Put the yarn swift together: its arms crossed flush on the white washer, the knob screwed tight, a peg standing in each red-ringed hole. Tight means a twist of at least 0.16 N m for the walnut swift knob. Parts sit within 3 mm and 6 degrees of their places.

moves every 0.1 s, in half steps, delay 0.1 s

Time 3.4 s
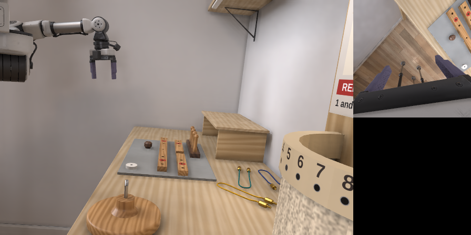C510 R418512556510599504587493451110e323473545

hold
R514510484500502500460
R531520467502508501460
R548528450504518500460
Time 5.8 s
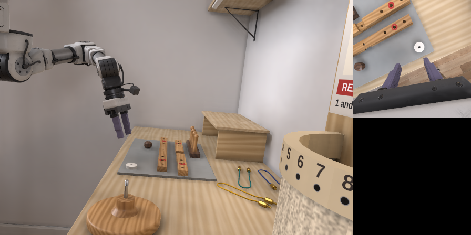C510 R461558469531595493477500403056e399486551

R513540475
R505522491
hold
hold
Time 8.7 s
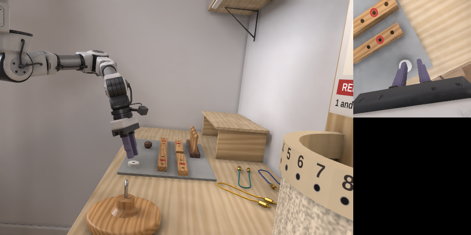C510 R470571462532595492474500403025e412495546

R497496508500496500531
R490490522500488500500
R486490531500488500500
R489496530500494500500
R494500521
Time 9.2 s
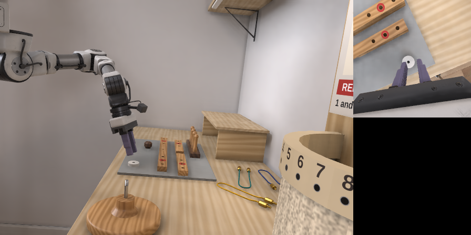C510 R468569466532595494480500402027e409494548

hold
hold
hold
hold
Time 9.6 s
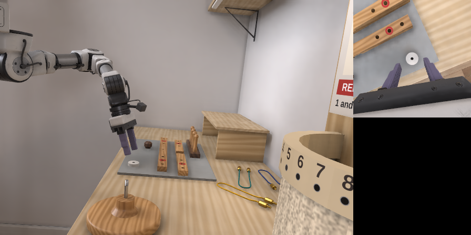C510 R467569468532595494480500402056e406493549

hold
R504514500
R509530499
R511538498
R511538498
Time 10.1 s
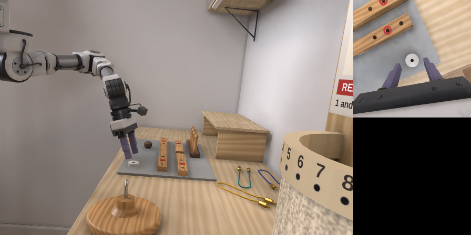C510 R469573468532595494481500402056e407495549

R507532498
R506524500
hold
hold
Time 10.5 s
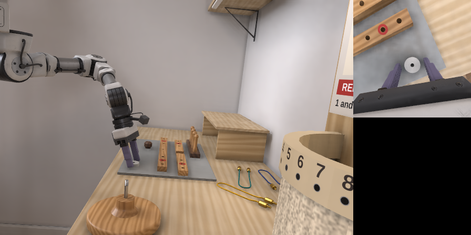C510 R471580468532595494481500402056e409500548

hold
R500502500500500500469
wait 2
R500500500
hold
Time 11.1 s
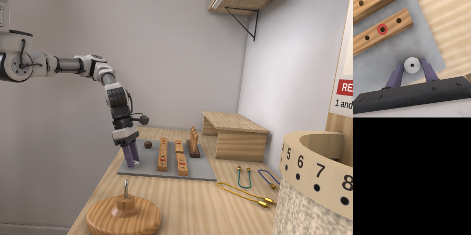C510 R471580468532595494481500402038e409500548

hold
hold
hold
R500492500
R500478500
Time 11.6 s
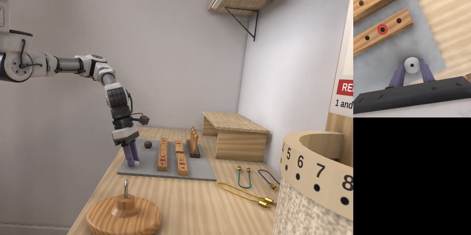C510 R471579468532595494481500402035e409500548

R500466500
R500460500
R502466501
R500484500
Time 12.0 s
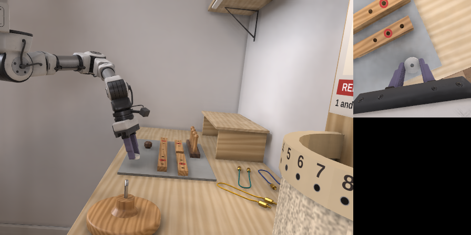C510 R471572468532595494480500402035e408496548

hold
hold
R502488484
R501474462
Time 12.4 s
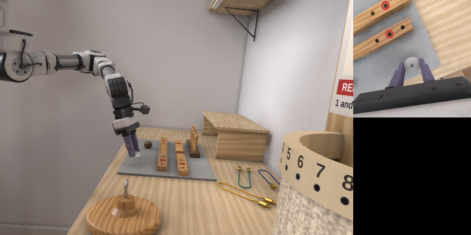C510 R471571468532595494481500402035e408495548

R499466438500504500500
R498466418500510500500e560482454
R501464400500514500500e571478441
R500464391499514502500
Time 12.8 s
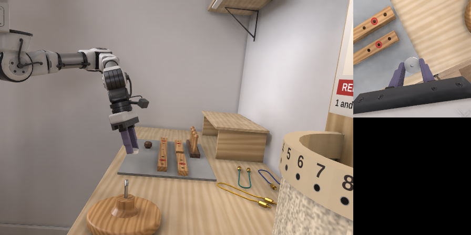C510 R470563453532595492476500403035e417492542

R499464387498514499500
R500464385498514499500
R498468384500514500500
R500470385500514500500
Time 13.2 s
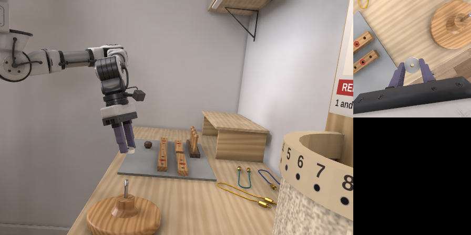C510 R470555427530595488465500406035e433488525

R500474385500514500500
R499480387498514499500
R497492397498510499500
R498504412500506500500
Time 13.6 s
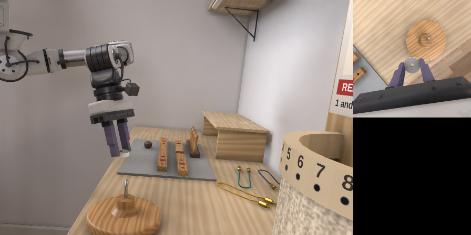C510 R470550402529595485456499410035e445486503

R499514438
R500518460
R501512481
R500504496
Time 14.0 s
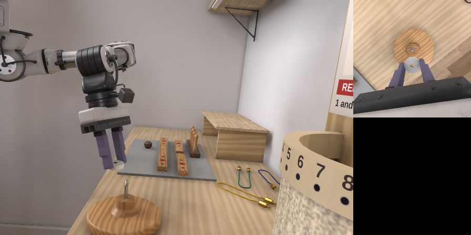C510 R470553390528595485455500411035e450488489

hold
hold
R514504492
R525510484
R530512481
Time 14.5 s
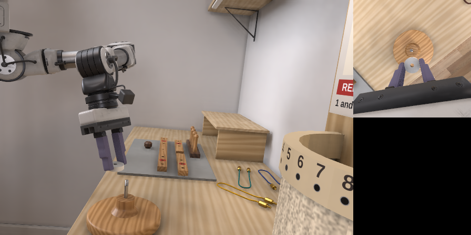C510 R471554389528595485455499411035e450489488

R530510483
R523508485
R514510490
R506510496
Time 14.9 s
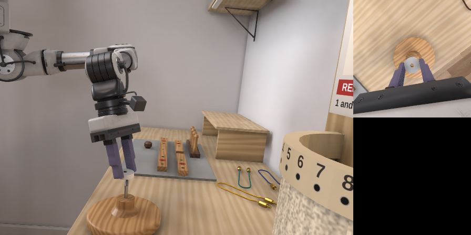C510 R477556385528595485455499411035e452491484

R501508498
R500510500
R500510500
R500506500
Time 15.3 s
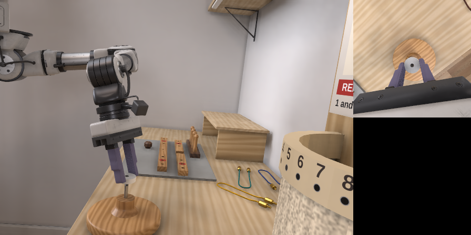C510 R478558385528595485455499411035e452492483

hold
hold
R500512500
R500524500
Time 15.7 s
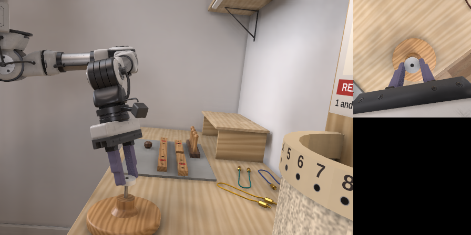C510 R478559385528595485455499411035e452492483

R500532500
R500534500
R498530499
R500522500500500500518
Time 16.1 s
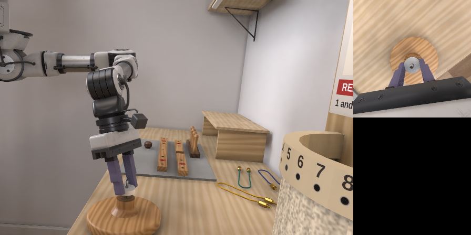C510 R478565385528595485455499411035e452496482

hold
hold
R500504500
hold
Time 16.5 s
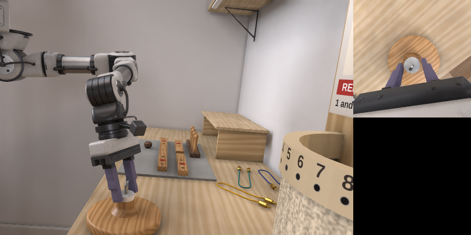C510 R478568385528595485455500411052e453497482

hold
hold
hold
R499476502
R500450504
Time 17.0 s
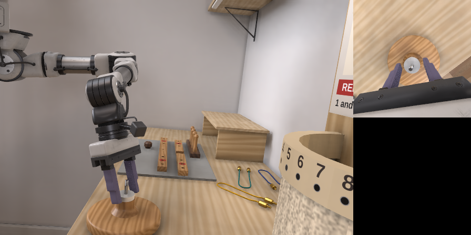C510 R478568385528595485455499411053e453497482

R504428512501492498500
R511416523501482498500
R519418547498464499500
R525432571498450499491
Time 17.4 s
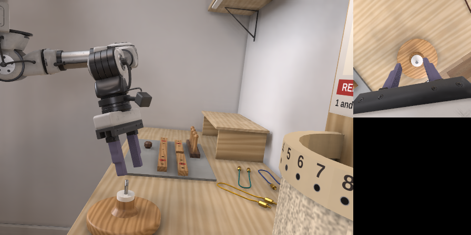C510 R479551389531594488464500407053e451489485

R530458586500444500500
R533480595502444501500
R534498600500444500500
R534510600501444498500
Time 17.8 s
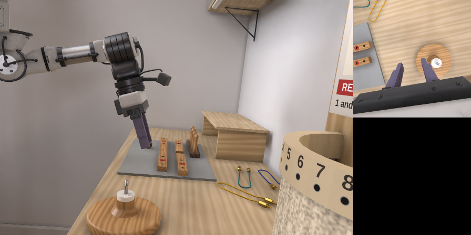C510 R486543408533594501505499400044e447482494

R534520600503442499500
R532522597503442499500
R532524597501444498500
R532524599500444500500
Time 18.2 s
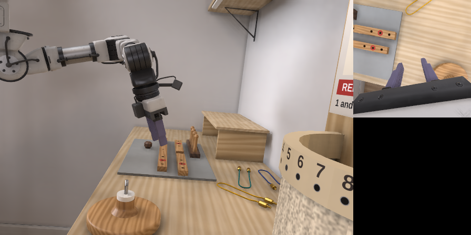C510 R493548430530594515547499412044e444482504

R530524598500444500500
R529524596503444499500
R529522596503444499500
R529524596502444501500
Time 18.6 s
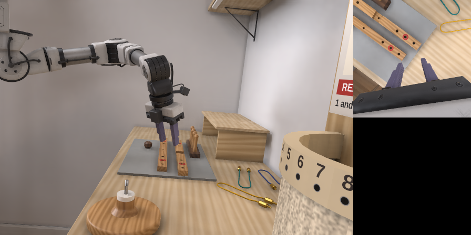C510 R500553451521594527580499440044e441484512

R529526596500444500500
R527526595502444501500
R527528595503444499500
R526534593503448499500
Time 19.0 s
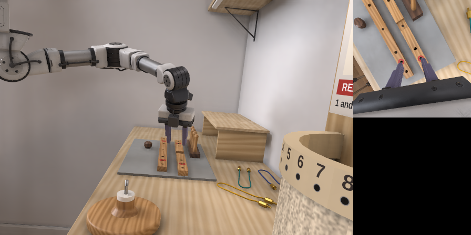C510 R506558473507594534598500479044e439487516

R524538586500464500500
R522540574500480500500
R515538552
R506534530
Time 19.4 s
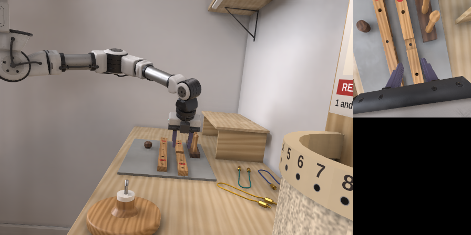C510 R511567490499594535600500503044e438493520

R501520513
hold
hold
hold
R500518504
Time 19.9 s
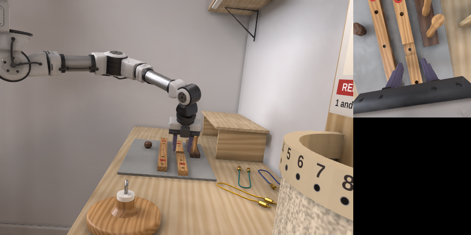C510 R511570493499594535600500503044e438496521

R498538510503500499500
R498542512
R498532510
R500516506
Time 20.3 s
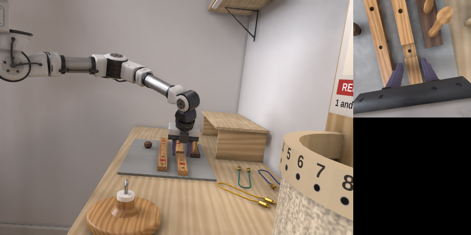C510 R511577495500593536600499503044e438499521

hold
hold
R500500500500500500476
hold
hold
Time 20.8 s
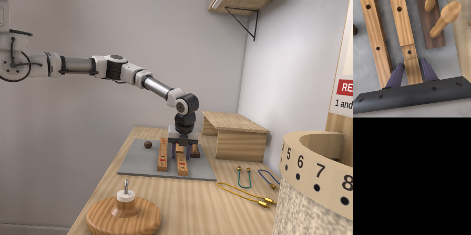C510 R511579496500593536600499503044e438500521

hold
hold
hold
R498498499
R500492500
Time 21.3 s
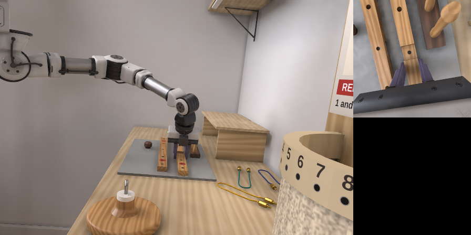C510 R511579496500593536600499503031e438500521

R500482500
R500468500
R500460500
R500462500
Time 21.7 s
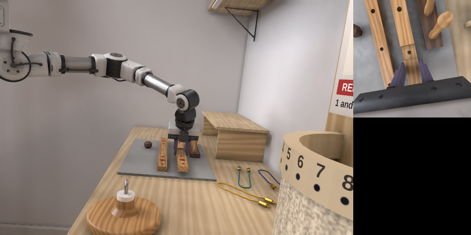C510 R511574496500593536600499503031e437498522

R500470500
R500482500
hold
hold
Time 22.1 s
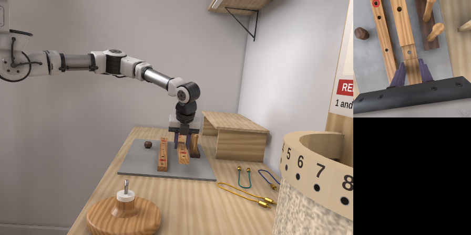C510 R511569496500593536600499503031e437494522

hold
R499476497
R495452496500506500500
R483438487500520500500
R470436478499536502500
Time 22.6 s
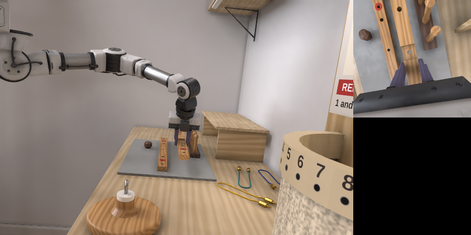C510 R510564495501593536600499501031e436491523

R460446470499548502500
R453462466500554500500
R448474462500556500500
R447480459499554502500
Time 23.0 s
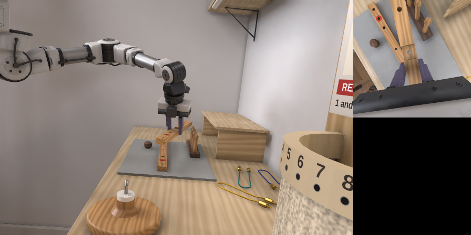C510 R502552489513593534594499467031e428482529

R446484455499554502500
R450486450500554500500
R457486442500556500500
R463486438499556502500
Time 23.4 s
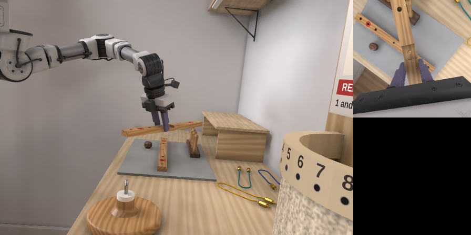C510 R491549479525593526572499431031e421478534

R469486433499554502500
R475486429500554500500
R483486425500556500500
R487486425500556500500
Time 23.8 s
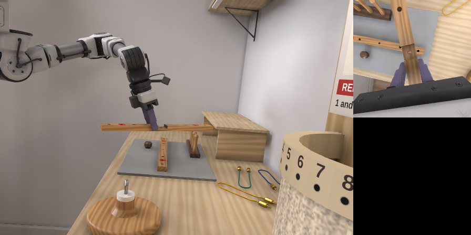C510 R484546464533593513537500407031e420477535

R492486424500554500500
R494486423500554500500
R499484423500554500500
R500486423500554500500
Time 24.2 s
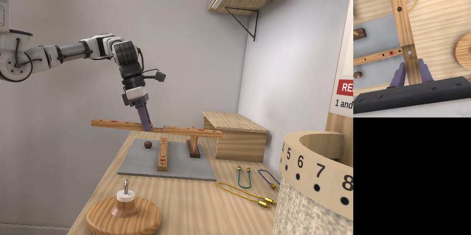C510 R481543447536593499495500400031e425478531

R502488424498556499500
R502488424498556499500
R500492423500556500500
R500496423500554500500
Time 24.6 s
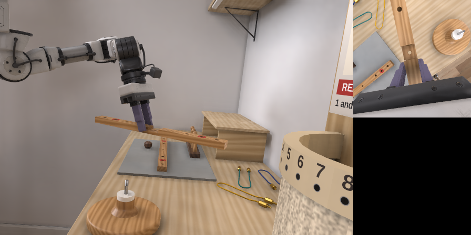C510 R482540431531594484454500411031e431481525

R500502423500554500500
R498506425500556500500
R497516427498556499500
R495528426498552499500e534548453
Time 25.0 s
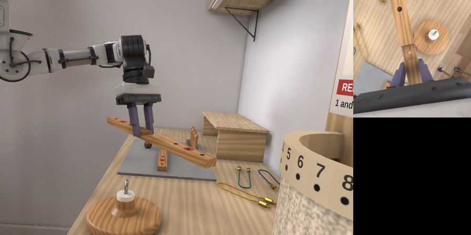C510 R482540414521594473421500438031e439486515

R493544433500538500500e531542452
R491556443500524500500e524536458
R493550461
R495540479
